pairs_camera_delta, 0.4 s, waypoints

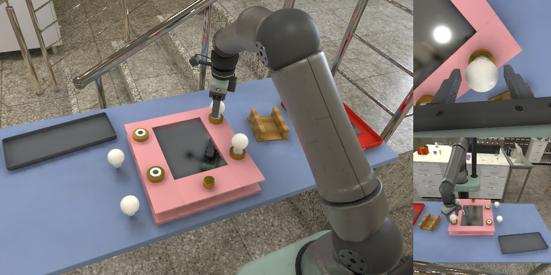R 35 -98 1008, -8 70 71, 22 -68 70, 64. Base. Camera 1626, 8 -70 -71

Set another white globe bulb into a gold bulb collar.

position x=-20 y=-6 z=-56 rotation rx=+0.5 ry=-3.8 rz=-3.8 | base forward=+0 left=+0 turn_left=+0.0
